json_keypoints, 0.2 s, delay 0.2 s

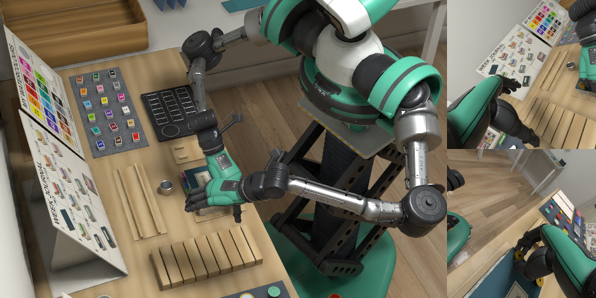R 392 -39 53, 1 -1 -100, 2 100 -1, 14, tips 14 33 123, 24 62 125, 6 62 124, -10 40 61, -21 39 55. L 539 90 207, 12 -19 -98, -56 80 -22, 96, tips 15 12 123, 21 -106 124, 4 -106 125, -13 -107 122, -28 -104 102. Base. Camera 1242 1022 1553, -44 -56 -70, -79 61 1
{"right": {"points": [390.5, -38.4, 173.3, 391.4, -56.4, 53.5, 392.2, -22.2, 53.2], "thumb": [14.2, 33.0, 123.5], "index": [24.2, 62.2, 125.2], "middle": [6.4, 62.2, 124.4], "ring": [-9.6, 40.0, 61.3], "little": [-20.5, 39.3, 55.2]}, "left": {"points": [524.7, 112.3, 323.5, 506.1, 135.9, 193.7, 571.5, 43.6, 219.4], "thumb": [15.1, 12.0, 123.1], "index": [21.1, -105.7, 124.2], "middle": [4.0, -106.2, 125.3], "ring": [-12.5, -106.9, 121.5], "little": [-28.1, -104.4, 102.2]}, "base": [0.0, 0.0, 0.000]}

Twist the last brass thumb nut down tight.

{"right": {"points": [391.3, -37.2, 173.1, 383.9, -44.7, 53.1, 400.1, -32.4, 53.1], "thumb": [17.0, 46.0, 119.6], "index": [22.0, 53.2, 122.2], "middle": [5.8, 55.8, 122.3], "ring": [-9.6, 40.0, 58.4], "little": [-20.5, 39.6, 52.7]}, "left": {"points": [525.1, 112.5, 323.4, 506.4, 136.1, 193.6, 571.9, 43.8, 219.2]}, "base": [0.1, 0.1, 0.000]}
